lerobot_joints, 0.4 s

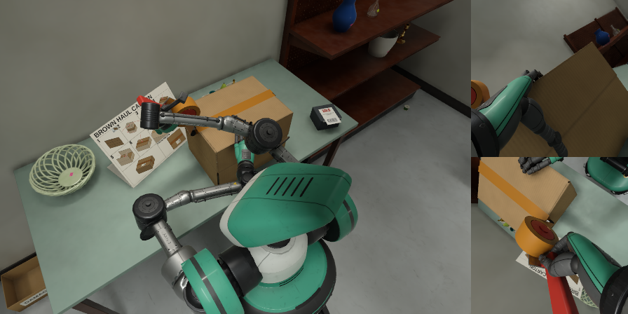R joints 128 -10 -89 49 72 -104 -128, 618 42 425, 94 -22 -25, -31 -29 -91, 0, tips 33 47 119, 16 58 125, 3 53 125, -12 52 119, -27 55 108. L joints 97 10 -98 116 -2 -72 95, 456 -207 219, 61 -41 -68, -56 38 -74, 96, tips 15 36 106, 21 -131 107, 4 -131 108, -12 -131 104, -31 -125 83. Torso joints 215. Base. Camera -108 245 1104, 49 -34 -80, -56 -83 1
{"right_j1.pos": 128.0, "right_j2.pos": -10.3, "right_j3.pos": -88.9, "right_j4.pos": 48.8, "right_j5.pos": 71.7, "right_j6.pos": -104.0, "right_j7.pos": -127.5, "right_grip.pos": 0, "right_thumb_x.pos": 32.7, "right_thumb_y.pos": 47.3, "right_thumb_z.pos": 119.2, "right_index_x.pos": 15.8, "right_index_y.pos": 58.2, "right_index_z.pos": 125.0, "right_middle_x.pos": 3.0, "right_middle_y.pos": 53.3, "right_middle_z.pos": 124.6, "right_ring_x.pos": -11.7, "right_ring_y.pos": 51.6, "right_ring_z.pos": 119.4, "right_little_x.pos": -27.3, "right_little_y.pos": 55.3, "right_little_z.pos": 108.4, "left_j1.pos": 96.6, "left_j2.pos": 10.3, "left_j3.pos": -97.8, "left_j4.pos": 115.7, "left_j5.pos": -1.9, "left_j6.pos": -71.6, "left_j7.pos": 94.7, "left_grip.pos": 100, "left_thumb_x.pos": 14.7, "left_thumb_y.pos": 36.3, "left_thumb_z.pos": 106.3, "left_index_x.pos": 21.0, "left_index_y.pos": -130.6, "left_index_z.pos": 106.5, "left_middle_x.pos": 4.2, "left_middle_y.pos": -131.5, "left_middle_z.pos": 107.7, "left_ring_x.pos": -12.3, "left_ring_y.pos": -130.8, "left_ring_z.pos": 104.1, "left_little_x.pos": -30.6, "left_little_y.pos": -125.0, "left_little_z.pos": 83.5, "t1.pos": 214.9, "forward.pos": 0.0, "left.pos": 0.0, "turn_left.pos": 0.0}

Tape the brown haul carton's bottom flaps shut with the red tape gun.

{"right_j1.pos": 128.0, "right_j2.pos": -11.5, "right_j3.pos": -89.5, "right_j4.pos": 46.7, "right_j5.pos": 71.5, "right_j6.pos": -104.8, "right_j7.pos": -130.0, "right_grip.pos": 0, "right_thumb_x.pos": 21.5, "right_thumb_y.pos": 70.3, "right_thumb_z.pos": 106.5, "right_index_x.pos": 19.4, "right_index_y.pos": 37.7, "right_index_z.pos": 116.2, "right_middle_x.pos": 4.7, "right_middle_y.pos": 43.6, "right_middle_z.pos": 120.3, "right_ring_x.pos": -11.7, "right_ring_y.pos": 51.8, "right_ring_z.pos": 119.5, "right_little_x.pos": -27.4, "right_little_y.pos": 54.6, "right_little_z.pos": 108.7, "left_j1.pos": 96.5, "left_j2.pos": 10.2, "left_j3.pos": -98.1, "left_j4.pos": 115.1, "left_j5.pos": -0.8, "left_j6.pos": -70.3, "left_j7.pos": 94.4, "left_grip.pos": 100, "left_thumb_x.pos": 14.8, "left_thumb_y.pos": 36.4, "left_thumb_z.pos": 106.2, "left_index_x.pos": 23.0, "left_index_y.pos": -123.7, "left_index_z.pos": 110.6, "left_middle_x.pos": 6.6, "left_middle_y.pos": -124.2, "left_middle_z.pos": 111.8, "left_ring_x.pos": -12.4, "left_ring_y.pos": -130.6, "left_ring_z.pos": 104.0, "left_little_x.pos": -30.4, "left_little_y.pos": -125.5, "left_little_z.pos": 83.1, "t1.pos": 214.6, "forward.pos": -0.1, "left.pos": 0.2, "turn_left.pos": 0.0}
